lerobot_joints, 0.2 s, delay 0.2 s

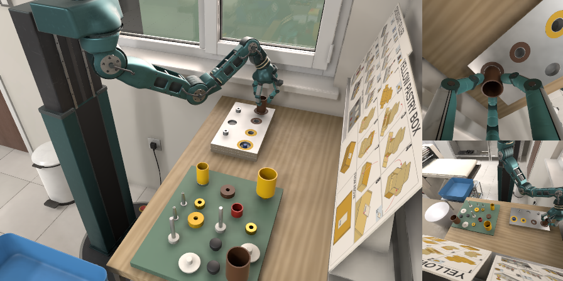R joints -53 51 75 -16 -90 -159, 458 444 100, -1 0 -100, -90 -44 1, 37, tips 0 -27 153, 23 13 153, -23 14 153. Torso joints 606. Base. Camera 793 -720 810, -35 71 -61, 90 44 -1
{"j1.pos": -52.5, "j2.pos": 51.3, "j3.pos": 75.2, "j4.pos": -16.1, "j5.pos": -89.8, "j6.pos": -159.0, "grip.pos": 25, "thumb_x.pos": 0.0, "thumb_y.pos": -27.2, "thumb_z.pos": 153.2, "index_x.pos": 22.8, "index_y.pos": 13.1, "index_z.pos": 152.8, "middle_x.pos": -23.4, "middle_y.pos": 13.5, "middle_z.pos": 152.8, "t1.pos": 606.0, "forward.pos": 0.0, "left.pos": 0.0, "turn_left.pos": 0.0}

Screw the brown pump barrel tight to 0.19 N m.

{"j1.pos": -56.4, "j2.pos": 60.3, "j3.pos": 54.7, "j4.pos": -39.9, "j5.pos": -102.3, "j6.pos": -114.8, "grip.pos": 13, "thumb_x.pos": 0.0, "thumb_y.pos": -7.7, "thumb_z.pos": 144.9, "index_x.pos": 1.6, "index_y.pos": 0.8, "index_z.pos": 141.7, "middle_x.pos": -2.7, "middle_y.pos": 1.1, "middle_z.pos": 141.8, "t1.pos": 605.9, "forward.pos": 0.0, "left.pos": 0.0, "turn_left.pos": 0.0}
